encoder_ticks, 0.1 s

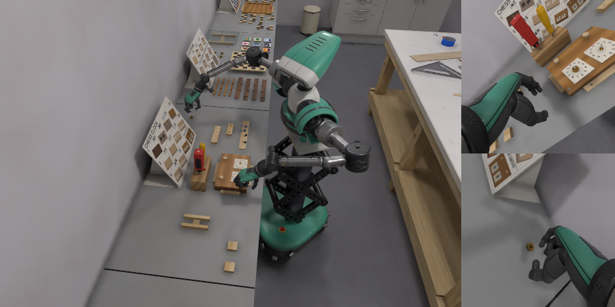R joints 106 68 -119 81 112 -36 -26, 572 -397 903, 1 -1 -100, 90 45 0, 19, tips 16 23 106, 17 70 107, 6 43 74, -10 41 66, -21 39 59. L joints 53 109 -54 128 100 -41 -4, 395 353 994, 0 0 -100, -91 42 0, 44, tips 15 -17 124, 24 -77 125, 7 -77 125, -10 -40 66, -21 -39 59. Torso joints 270. Base. Camera 661 1355 2155, -14 -72 -68, -98 18 1
3249,2823,697,2966,3324,1634,1757,19,16,23,106,17,70,107,6,43,74,-10,41,66,-21,39,59,2655,3286,1430,3500,3182,1578,2000,44,15,-17,124,24,-77,125,7,-77,125,-10,-40,66,-21,-39,59,270,0,0,2048

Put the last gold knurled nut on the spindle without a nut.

3244,2812,698,2960,3324,1640,1761,19,16,23,106,17,70,107,6,43,74,-10,41,65,-21,39,60,2655,3286,1429,3500,3183,1578,1999,44,15,-18,124,24,-76,125,7,-77,125,-10,-40,65,-21,-39,60,270,0,0,2048
